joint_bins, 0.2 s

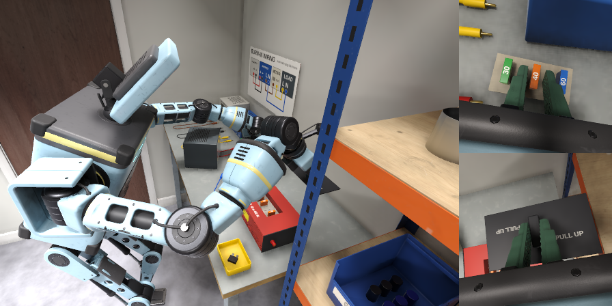R joints 115 25 -57 75 -119 84 25, 707 -152 328, 62 21 -76, 31 -95 -1, 13. L joints 110 37 -109 39 -116 85 110, 609 588 40, -14 64 -75, 98 20 -1, 21. Torso joints 411. Base. Camera 429 -725 746, 5 85 -52, 100 -4 2

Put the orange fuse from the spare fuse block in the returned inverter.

128 128 128 128 128 128 128 0 128 128 128 128 128 128 128 49 128 128 128 128
